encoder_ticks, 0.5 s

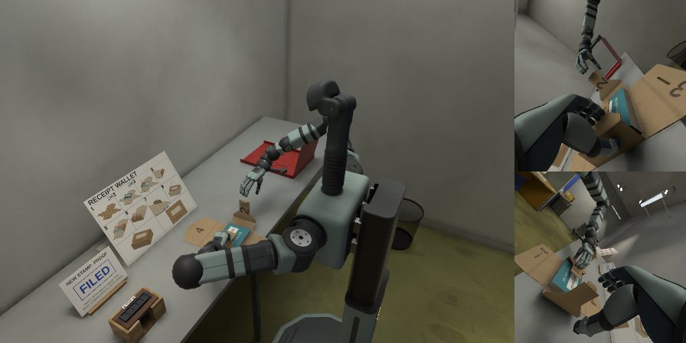R joints 126 61 31 111 0 -35 -104, 450 -162 136, 9 41 -91, 15 90 42, 71, tips 13 -2 104, 18 81 105, 3 81 105, -11 81 102. L joints 103 51 35 117 -17 -8 -106, 428 76 45, 15 -44 -89, -28 84 -46, 44, tips 13 -11 104, 18 -67 105, 4 -68 106, -10 -68 102. Torso joints 694. Base. Camera -199 867 1061, 43 -71 -56, -87 -50 -3
3486,2739,2401,3310,2043,1649,868,71,13,-2,104,18,81,105,3,81,105,-11,81,102,3220,2624,2447,3374,1857,1960,845,44,13,-11,104,18,-67,105,4,-68,106,-10,-68,102,694,0,0,2048

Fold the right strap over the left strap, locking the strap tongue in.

3458,2788,2395,3286,1999,1608,853,71,13,-2,104,18,81,105,3,81,105,-11,82,102,3220,2623,2447,3374,1857,1961,846,43,13,-11,104,18,-68,105,4,-68,106,-10,-68,102,694,0,0,2048
